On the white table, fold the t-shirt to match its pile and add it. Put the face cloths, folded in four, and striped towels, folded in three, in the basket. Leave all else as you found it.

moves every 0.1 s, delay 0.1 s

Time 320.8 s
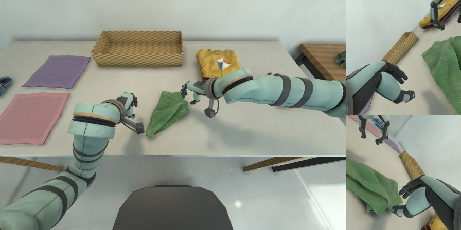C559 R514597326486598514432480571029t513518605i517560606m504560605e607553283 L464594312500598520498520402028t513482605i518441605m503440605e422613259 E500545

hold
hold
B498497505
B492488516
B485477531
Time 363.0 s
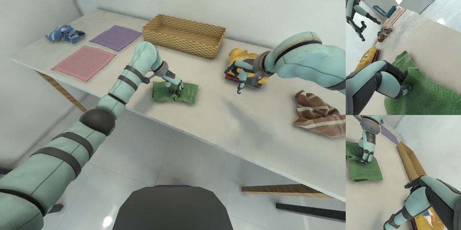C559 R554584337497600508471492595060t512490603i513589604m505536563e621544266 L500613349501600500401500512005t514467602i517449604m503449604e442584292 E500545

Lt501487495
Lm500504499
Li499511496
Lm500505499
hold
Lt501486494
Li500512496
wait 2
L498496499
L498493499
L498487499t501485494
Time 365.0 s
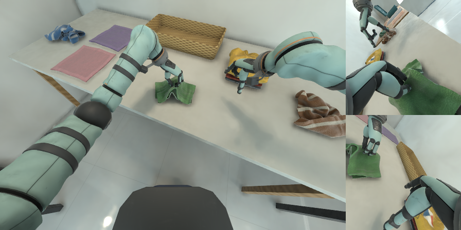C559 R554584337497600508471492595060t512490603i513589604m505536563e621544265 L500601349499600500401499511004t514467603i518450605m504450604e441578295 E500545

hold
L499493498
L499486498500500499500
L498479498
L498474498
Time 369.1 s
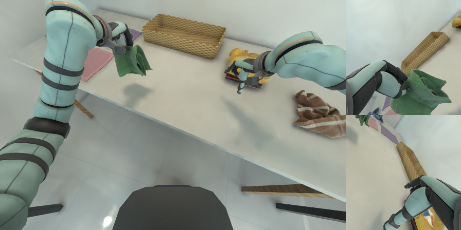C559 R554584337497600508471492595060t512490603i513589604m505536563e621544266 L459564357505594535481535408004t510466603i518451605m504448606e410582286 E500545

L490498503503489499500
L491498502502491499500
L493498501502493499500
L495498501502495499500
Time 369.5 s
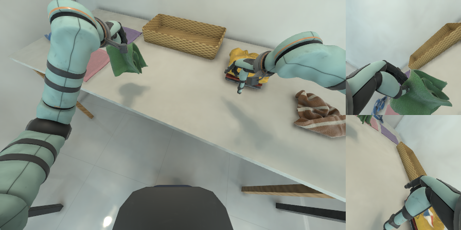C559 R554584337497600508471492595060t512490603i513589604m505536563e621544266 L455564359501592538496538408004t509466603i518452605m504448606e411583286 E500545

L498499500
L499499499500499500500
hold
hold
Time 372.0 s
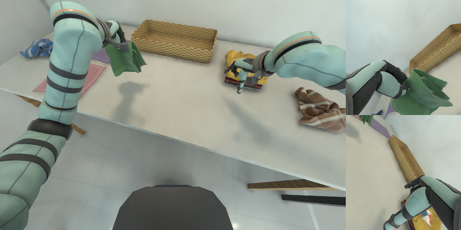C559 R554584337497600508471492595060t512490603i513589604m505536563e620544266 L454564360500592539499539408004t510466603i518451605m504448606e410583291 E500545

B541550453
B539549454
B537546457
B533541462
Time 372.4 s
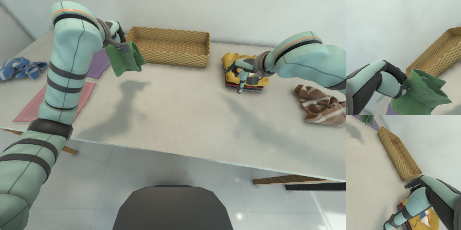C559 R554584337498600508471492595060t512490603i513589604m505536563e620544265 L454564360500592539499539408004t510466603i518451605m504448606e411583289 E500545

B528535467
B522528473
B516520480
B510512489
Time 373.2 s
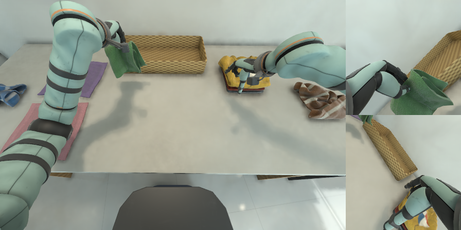C559 R554584336498600508471492595060t512490603i513589604m505536563e622544265 L454564359500592540499540408004t511466603i518451605m504448606e411583286 E500545

hold
hold
hold
hold
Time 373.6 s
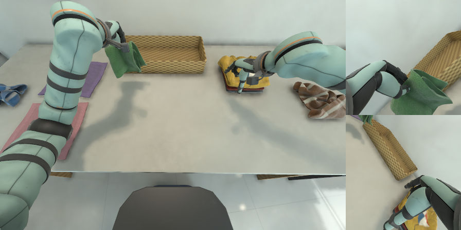C559 R554584337498600508471492595060t512490603i513589604m505536563e622544265 L454564360500592539499539408004t511466603i518451605m504448606e411583286 E500545

hold
hold
hold
R499497499 L499497499
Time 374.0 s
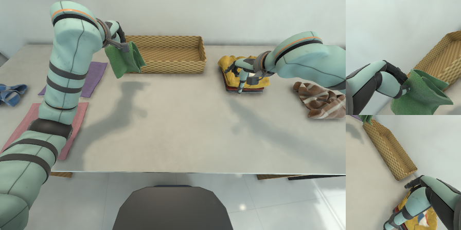C559 R554584337497600508471492595060t512490603i513589604m505536563e621544266 L454564360500592539499539408004t511466603i518451605m504448606e411583286 E500545

Re500504503 Le502503506
Re501507504 L500497498e503508511
Re501510505 Le505511515
R500496500e501510505 Le505510516
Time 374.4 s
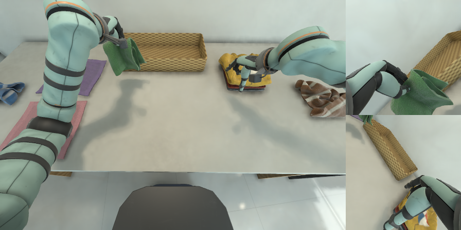C560 R554580334497600508471492595060t512490603i513589604m505536563e622542264 L454560357500592539499539408004t511466603i518451605m504448606e412582288 E500545

Re501511505 Le505511517
R500497498e501512505 L499497498e506511517
Re500512506 Le506510515
R499498499e500510505 L500498498e504507512
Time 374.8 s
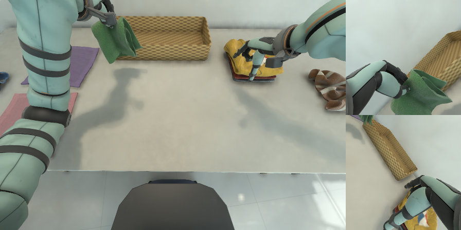C563 R554569328498600508471492595060t512490603i513589604m505536563e623535259 L454549351500592539499539408004t511466603i518451605m504448606e415575288 E500545

R499499499e499508505 L500499498e502505507
Le501503503
L499498498
hold
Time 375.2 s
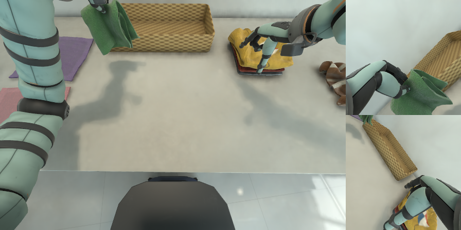C565 R554564325498600508471492595060t512490603i513589604m505536563e623532257 L454544348500592540499540408004t511466603i518451605m504448606e415572288 E500545

hold
hold
hold
hold
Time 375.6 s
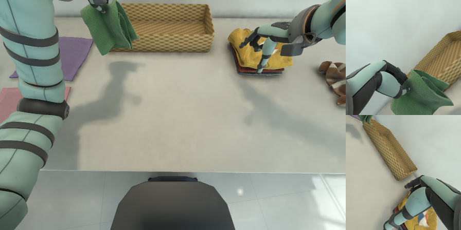C565 R554564326498600508471492595060t512490603i513589604m505536563e623532257 L454544348500592539499539408004t511466603i518451605m504448606e415572288 E500545

hold
hold
hold
hold
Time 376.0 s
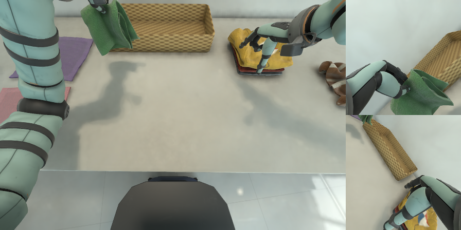C565 R554564326498600508471492595060t512490603i513589604m505536563e623532257 L454544348500592539499539408004t511466603i518451605m504448606e415572288 E500545

hold
hold
hold
hold
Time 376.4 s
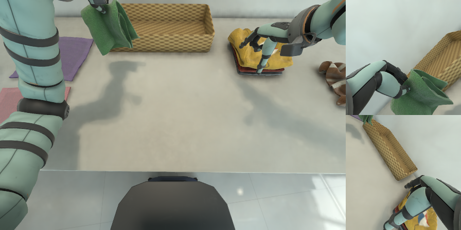C565 R554564326498600508471492595060t512490603i513589604m505536563e623532257 L454544348500592539499539408004t511466603i518451605m504448606e415572288 E500545

hold
hold
E500490
E500472
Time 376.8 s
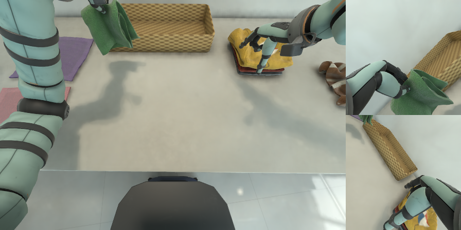C565 R554564325498600508471492595060t512490603i513589604m505536563e623532257 L454544348500592539499539408004t511466603i518451605m504448606e415572288 E500545

E500458
E500460
hold
hold
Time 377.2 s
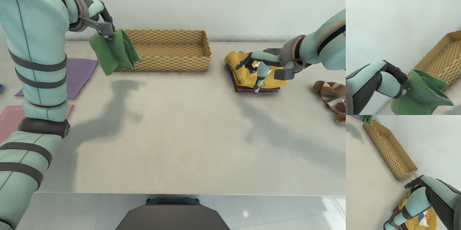C556 R554567323498600508471492595060t512490603i513589604m505536563e623535255 L454547346500592539499539408004t511466603i518451605m504448606e415575285 E500536

hold
hold
hold
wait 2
L500498499e490493499
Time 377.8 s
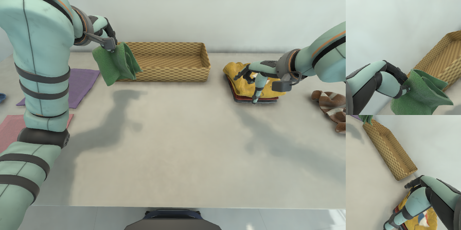C554 R554567323498600508471492595060t512490603i513589604m505536563e623535255 L454547346500592539499539408004t511466603i518451605m504448606e415575285 E500534

Le473480496
L499497498e463469494
Le463464492
Le467462490
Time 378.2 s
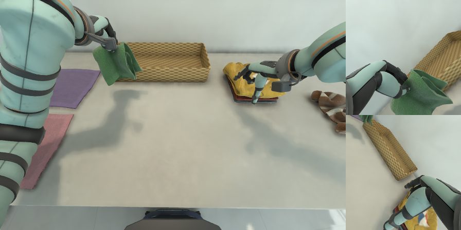C554 R554567323498600508471492595060t512490603i513589604m505536563e623535255 L454547346500592540499540408004t511466603i518451605m504448606e402563283 E500534

R500498499 L500498499e472460489
Le477460489
Le484467490
L499498498
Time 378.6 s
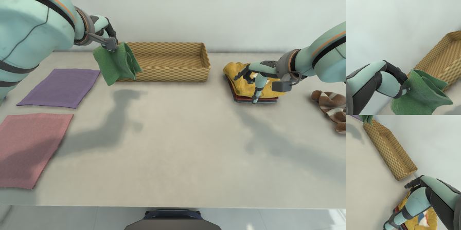C554 R554567323498600508471492595060t512490603i513589604m505536563e623535255 L454547346500592539499539408004t511466603i518451605m504448606e391546278 E500534

hold
hold
hold
hold
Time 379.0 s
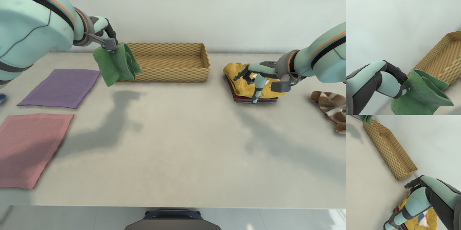C554 R554568323498600508471492595060t512490603i513589604m505536563e623536255 L454547346500592539499539408004t511466603i518451605m504448606e391545278 E500534

hold
hold
hold
hold
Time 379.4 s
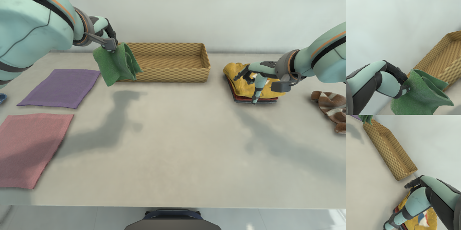C554 R554568323498600508471492595060t512490603i513589604m505536563e623536255 L454547346500592539499539408004t511466603i518451605m504448606e391545278 E500534

hold
hold
hold
hold
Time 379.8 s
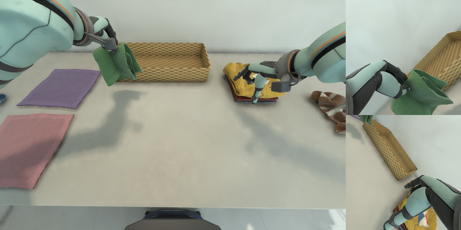C554 R554568323498600508471492595060t512490603i513589604m505536563e623536255 L454547346500592539499539408004t511466603i518451605m504448606e391545278 E500534

hold
hold
hold
hold
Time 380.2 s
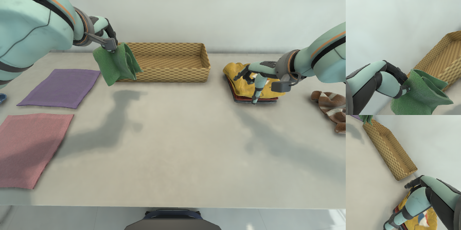C554 R554568323498600508471492595060t512490603i513589604m505536563e623536255 L454547346500592539499539408004t511466603i518451605m504448606e391545278 E500534

hold
hold
hold
hold
hold
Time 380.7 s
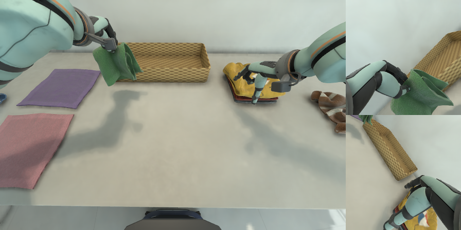C554 R554568323498600508471492595060t512490603i513589604m505536563e623536255 L454547346500592539499539408004t511466603i518451605m504448606e391545278 E500534

L500498500
L499497504501500500500
L498495508502500500500
L497493514504500500500
L497492520505501500500
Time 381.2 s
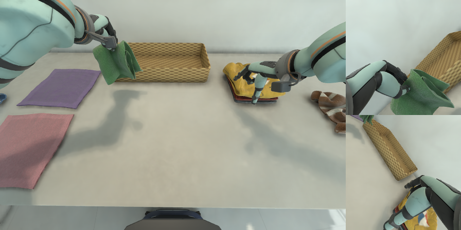C554 R554568323498600508471492595060t512490603i513589604m505536563e623536255 L454546349500591541499541409004t511466603i518451605m504448606e392546279 E500534

L497492525506501500500
L496492529507500500500
L496493530507501500500
L495494529507501500500
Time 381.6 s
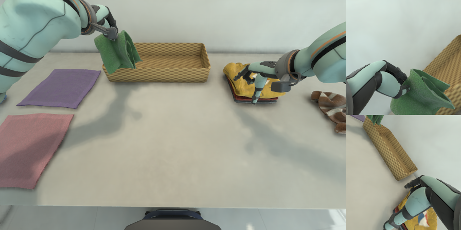C554 R554568323498600508471492595060t512490603i513589604m505536563e623536255 L452544361501587549498549413004t511466603i518451605m504448606e396548281 E500534

L496496529508500499500
L496498530508500499500
L496500530508501500500
L495501531509500500500e511504507
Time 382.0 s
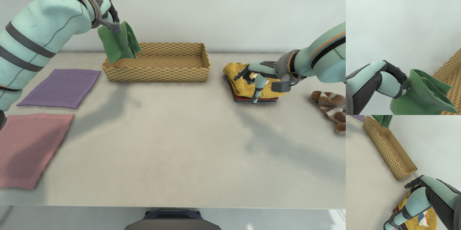C554 R554568323498600508471492595060t512490603i513589604m505536563e623536255 L451543375502582557498557418004t511466603i518451605m504448606e400551284 E500534

L494503532510500500500
L495505531510500500500
L496507530509500500500
L497508529509500499500
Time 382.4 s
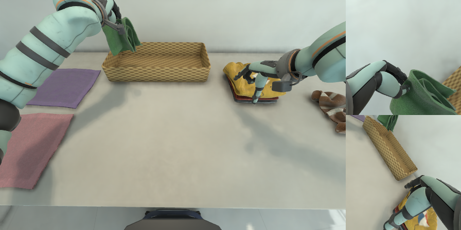C554 R554567323498600508471492595060t512490603i513589604m505536563e623535254 L449544388502575566498566425004t511466603i518451605m504448606e404552286 E500534

L498509527509500499500
L499511524509500500500
L500515521508500500500
L500520518507500500500
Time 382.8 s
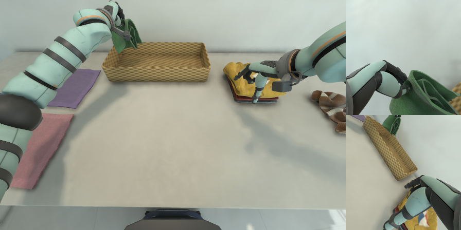C554 R554567323498600508471492595060t512490603i513589604m505536563e623535254 L448550402502565576498576435004t511465603i518451605m504448606e414557290 E500534

L500522515506500499500
L500521512505500499500
L500517507
L500511503502500500500
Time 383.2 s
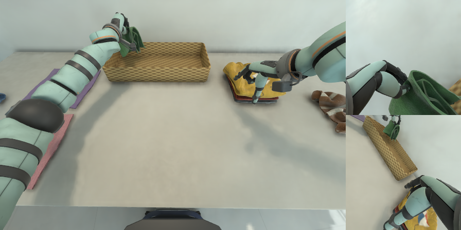C554 R554567323498600508471492595060t512490603i513589604m505536563e623535254 L448560410503559580498580441003t511465603i518451605m504448606e421562291 E500534

L500504501
L499500499
hold
hold
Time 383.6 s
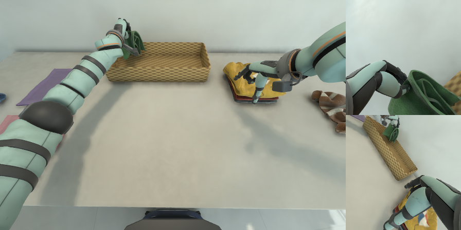C554 R554567323498600508471492595060t512490603i513589604m505536563e623535254 L448563411503558581498581442003t511465602i518451605m504448606e423563291 E500534

hold
hold
L499497497
hold
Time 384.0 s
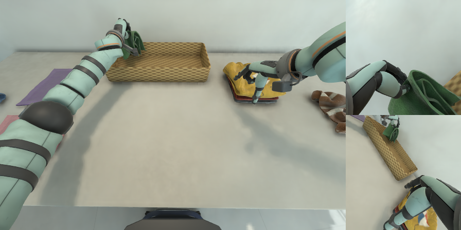C554 R554567323498600508471492595060t512490603i513589604m505536563e623535254 L448563411503558581498581442003t511465602i518451605m504448606e423563291 E500534

L499497497
hold
hold
hold
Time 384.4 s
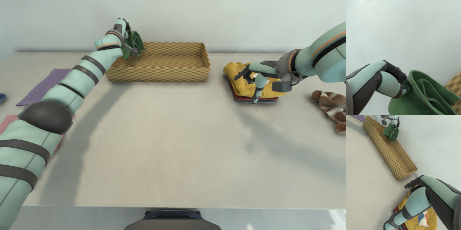C554 R554567323498600508471492595060t512490603i513589604m505536563e623535254 L448562411503558581498581442003t511465602i518451605m504448606e423563291 E500534

hold
hold
hold
hold
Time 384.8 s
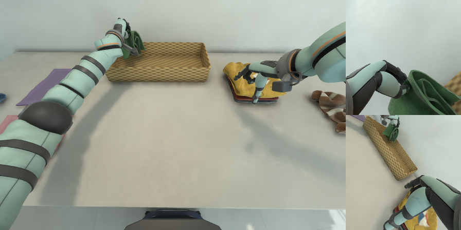C554 R554567323498600508471492595060t512490603i513589604m505536563e623535254 L448562411503558581498581442003t511465602i518451605m504448606e423563291 E500534

L499499501502499500500
L499500505
L499502507503500500500
L500506507504500500500
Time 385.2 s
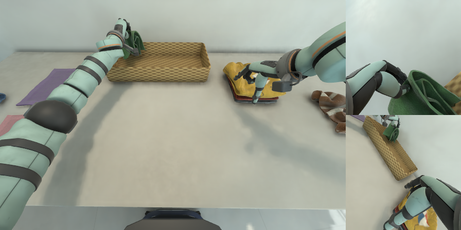C554 R554567323498600508471492595060t512490603i513589604m505536563e623535254 L448563414502556583499583444003t511465602i518451605m504448606e428563292 E500534

L500513503500500500500
L500514498496500500500
L498506495495499500500
L498502492493499500500
